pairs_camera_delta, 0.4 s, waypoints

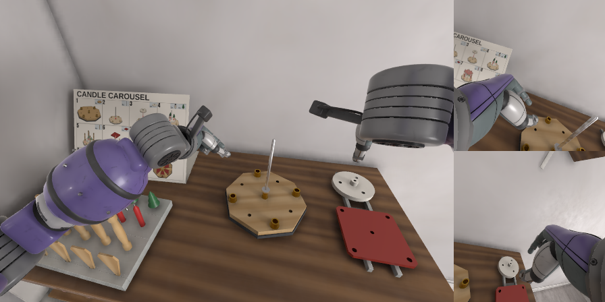R 272 -10 403, 21 58 79, 62 -71 35, 25, tips 15 18 124, 16 74 126, 6 43 74, -10 40 66. L -10 -5 528, 67 40 62, 37 54 -75, 14, tips 15 -26 124, 15 -67 126, 7 -44 74, -10 -40 66. Base. Head 9 36. Camera 1313, 0 -81 -59

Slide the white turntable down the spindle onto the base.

R: position x=+68 y=+35 z=+82 rotation rx=+9.8 ry=-2.4 rz=+9.4 grip=-8 thumb thumb_x=+0 thumb_y=+2 thumb_z=+0 index index_x=-1 index_y=-2 index_z=-1 middle middle_x=+0 middle_y=+0 middle_z=-1 ring ring_x=+0 ring_y=+0 ring_z=+0 | L: position x=-63 y=+4 z=+19 grip=-1 thumb thumb_x=+0 thumb_y=+0 thumb_z=+0 index index_x=+0 index_y=+0 index_z=+0 middle middle_x=+0 middle_y=+0 middle_z=-1 ring ring_x=+0 ring_y=+0 ring_z=-1 | base forward=+0 left=+0 turn_left=+0.0
